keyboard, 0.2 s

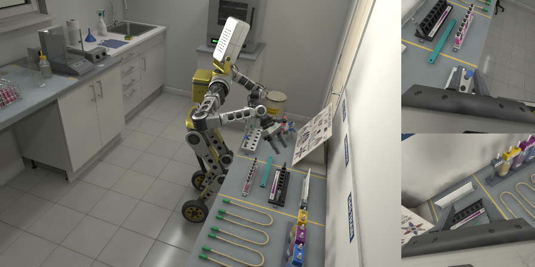R 437 836 1186, 54 71 -46, -65 0 -76, 64. L 351 948 1540, -14 72 -68, -98 1 21, 27. Base. Camera 1886, 3 55 84, 100 -6 0

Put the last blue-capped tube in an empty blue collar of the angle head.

L> a11 f15 s7 k1 e1
